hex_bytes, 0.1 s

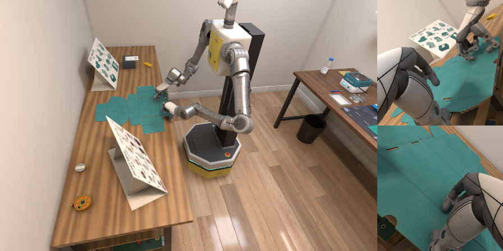R -150 1017 1340, -2 100 -2, -91 -3 -42, 23, tips 15 24 121, 17 80 123, 7 47 80, -11 43 72. L -98 965 1134, -39 87 32, 65 50 -57, 28, tips 14 -18 122, 17 -78 124, 6 -47 80, -11 -43 72. Base. Camera 1022, 4 69 72, 100 -6 0

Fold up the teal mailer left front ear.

8008008008008008009AE80080080080080080080080080080080080084A7898058037FA7F8D778017F07FF800800800800800800800800800800800800
